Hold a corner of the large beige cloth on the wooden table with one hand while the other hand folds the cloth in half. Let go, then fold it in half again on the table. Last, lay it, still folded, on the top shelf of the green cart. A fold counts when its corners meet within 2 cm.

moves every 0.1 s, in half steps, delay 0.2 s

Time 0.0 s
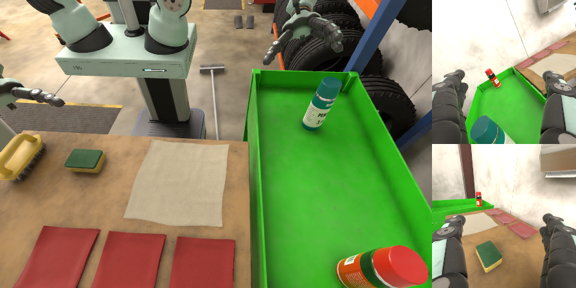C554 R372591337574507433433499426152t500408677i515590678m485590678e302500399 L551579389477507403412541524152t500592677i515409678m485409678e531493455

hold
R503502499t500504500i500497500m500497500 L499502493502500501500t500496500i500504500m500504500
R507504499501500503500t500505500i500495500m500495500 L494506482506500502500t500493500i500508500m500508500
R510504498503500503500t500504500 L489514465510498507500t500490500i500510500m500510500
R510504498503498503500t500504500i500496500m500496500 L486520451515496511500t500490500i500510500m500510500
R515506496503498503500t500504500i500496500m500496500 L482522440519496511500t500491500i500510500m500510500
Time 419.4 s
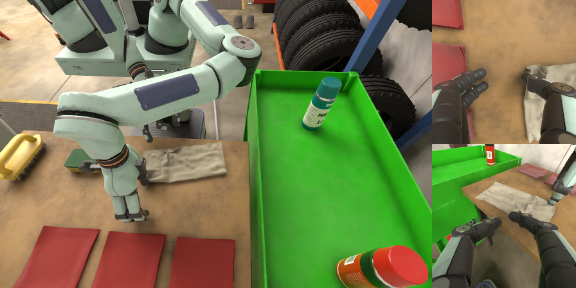C554 R454625364551554433421500439044t500484677i515518678m485582681e399500407 L442630305500600496494504600070t500547677i515455678m485455678e505573368

R498502454 L499500513e504502502
R498502454 L500506511
R500510465 L501512507
R502516475 L500514504
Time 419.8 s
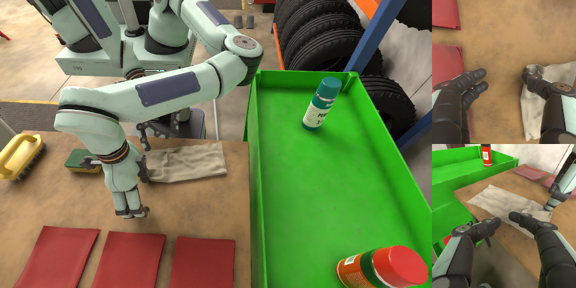C554 R454625356551554433421500439044t500484677i515518678m485582681e396501403 L442630307500600496494504600070t500547677i515455678m485455678e507573369

R502518486 L499510502
R501516494e509514493 L498508499
R501512498e510510498 Lt500501500
R500508500e505506498
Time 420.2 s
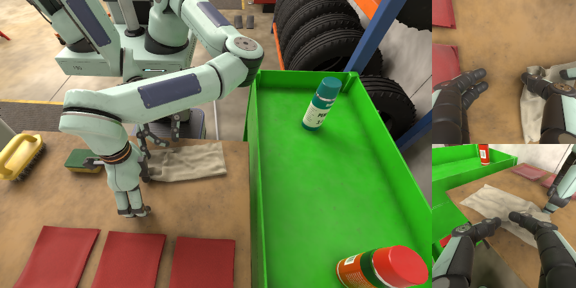C554 R455628351551554433421500439044t500484677i515518678m485582681e395504400 L442631308500600496494504600069t500546677i515455678m485455678e507574369

R499504502e502502501
R498500506
R498500510 L500506500
R499500513
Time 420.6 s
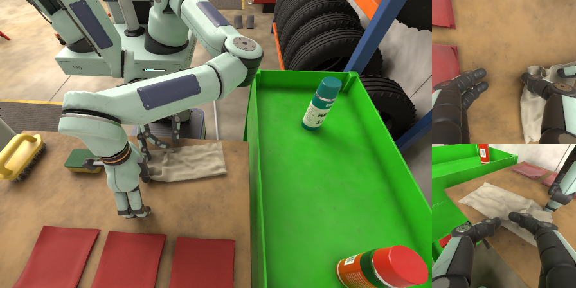C554 R455629351551554433421500439044t500484677i515518678m485582681e397506399 L442632308500600497494503600070t500547676i515455678m485455678e507574369

R498500514
R496500514
R497500512
R498500510 Lt500501501
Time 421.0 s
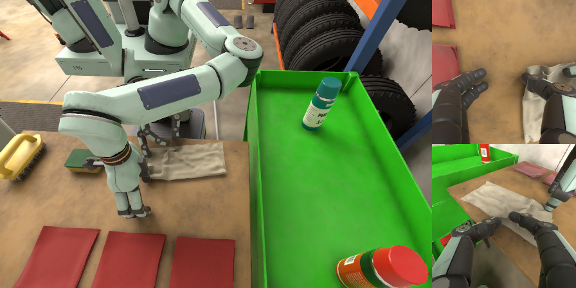C554 R454629353551554433421499439044t500484677i515518678m485582681e397505400 L442632308500600497494503600069t500547676i515455678m485455678e507574369

R498494510
R498486510
R502480512
R503478514
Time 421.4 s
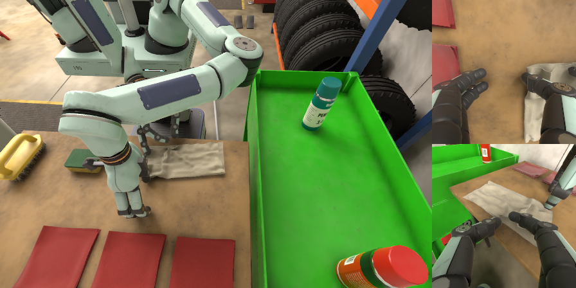C554 R453629356551554433421500439044t500484677i515518678m485582681e397505401 L442631308500600497494503600069t500547677i515455678m485455678e507574369

R506476522
R506478531
R508482527 Lt500502500
R504488517
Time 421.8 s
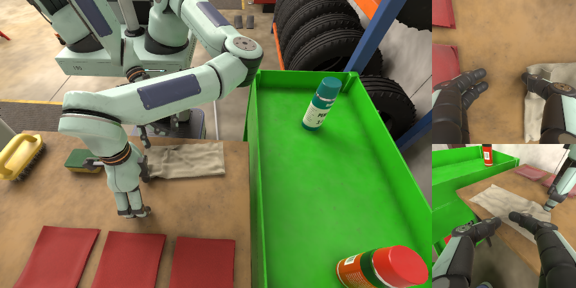C554 R454624360551554433421500439044t500484677i515518678m485582681e396500404 L442631308500600497494503600070t500547677i515455678m485455678e507574369

R502496510
hold
R500500500
hold
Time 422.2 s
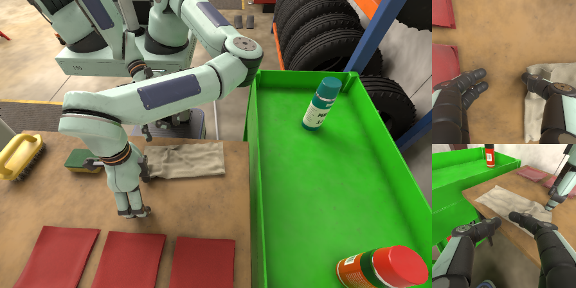C554 R455622363551554433421500439044t500484677i515518678m485582681e397498408 L442632308500600497494503600070t500547676i515455678m485455678e507574369

R499500497
R501502494 L500502500
R501504487 L500496500t500502501
R501510478 L500484500
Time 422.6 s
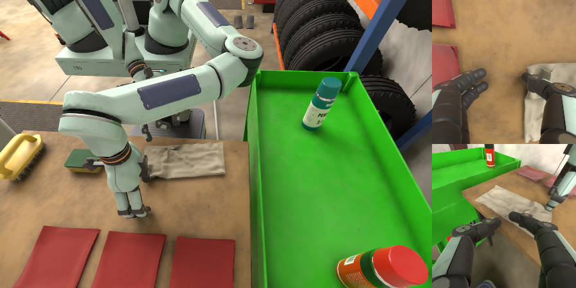C554 R455622363551554433421500439044t500484677i515518678m485582681e397498408 L442632308500600497494503600070t500547676i515455678m485455678e507574369

R499514471e500514485 L499474502t500500501
R499516471e501516483 L499474506t500499500
R498514473e499516482 L499480513t500498499
R499512482 L499492517
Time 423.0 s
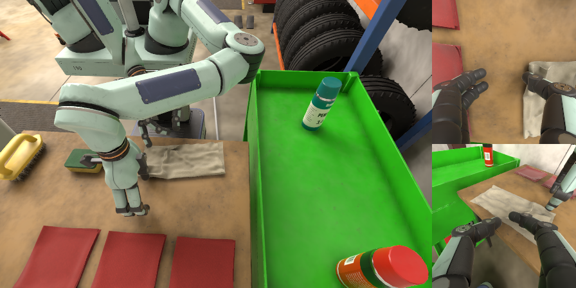C554 R455624358551554433421500439044t500484677i515518678m485582681e397500405 L442628308500600496494504600071t500549677i515455678m485455678e507572369

R498508490 L498504519
R499504497 L499514513e505516504
L500520504e501520503
L499522502e499520502
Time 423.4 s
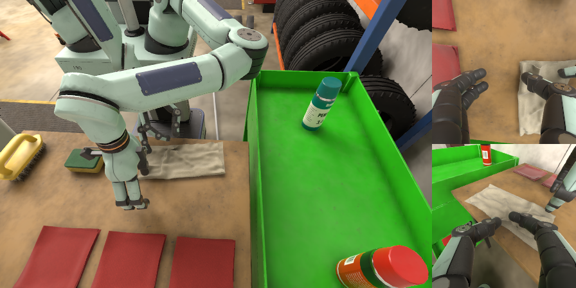C554 R455626355551554433421500439044t500484677i515518678m485582681e397502402 L442627311500600495494505600070t500547676i515455678m485455678e509570370

R500500500 L500520500e499518502
L500516500
L500510500
L500508500
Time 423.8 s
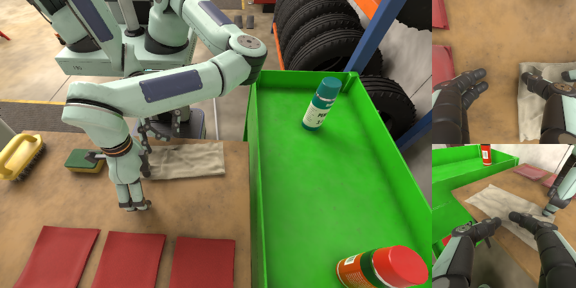C554 R455626355551554433421500439044t500484677i515518678m485582681e397503402 L442631312500600496494504600069t500547676i515455678m485455678e509574370

L500508500
Lt500501501
hold
hold
